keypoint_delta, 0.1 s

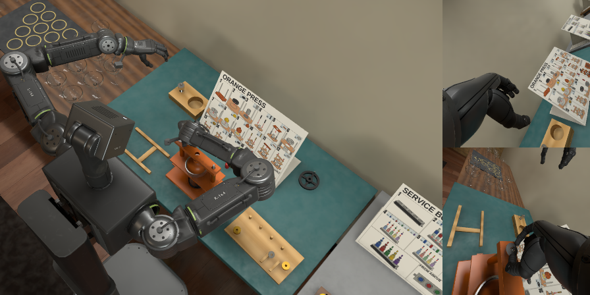R -74 1391 879, -4 100 -1, -17 0 99, 11, tips 15 22 91, 16 53 93, 5 38 53, -9 36 47, -18 35 43. L -170 1246 1112, 42 90 9, -88 43 -19, 48, tips 12 -9 105, 17 -70 106, 3 -70 106, -11 -70 102, -23 -72 92. Base. Camera 1622, 4 85 52, 100 -5 0

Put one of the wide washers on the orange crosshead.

R500509500499499511503499490t500509495i501487493m500500500r500500500l500500500 L500500500504498502496502500t500500500i500499500m500499500r500499500l500500500 B500500500
